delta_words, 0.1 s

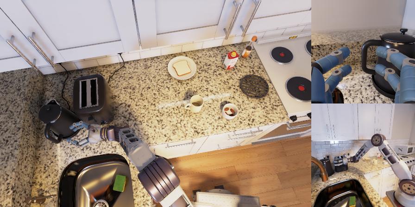R -453 919 276, -100 5 -1, -1 1 100, 44, tips 18 -30 147, 18 30 146, -18 30 146, -18 -30 146. Base. Camera 1131, -4 90 43, 100 4 0

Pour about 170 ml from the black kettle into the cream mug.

R left 6 ccw 1 tipleft 1t500500500i500500500m500500500r500500500 B500500500
